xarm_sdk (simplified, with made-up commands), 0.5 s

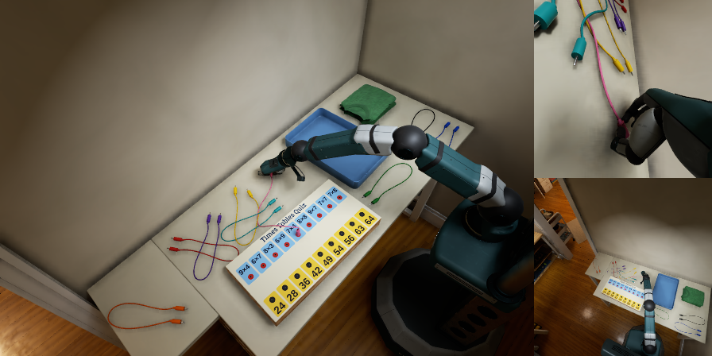R 779 223 0, 28 -27 -92, 71 71 1, 3, tips 18 34 105, 18 61 107, 6 44 67. Base. Camera 156 825 1098, 45 -41 -79, -75 -66 -8
arm.set_servo_cartesian([778.8, 222.7, 0.2, 179.7, 23.0, 134.9])
arm.set_gripper_position(27)
arm.move_thumb(18.0, 34.0, 105.3)
arm.move_index(18.4, 60.5, 106.8)
arm.move_middle(6.5, 43.6, 66.8)
base.move(0.0, 0.0, 0.0)

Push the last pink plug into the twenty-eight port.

arm.set_servo_cartesian([781.8, 222.9, -0.1, 179.8, 40.8, 149.7])
arm.set_gripper_position(8)
arm.move_thumb(18.0, 35.4, 105.4)
arm.move_index(18.4, 58.7, 106.9)
arm.move_middle(6.5, 43.6, 69.3)
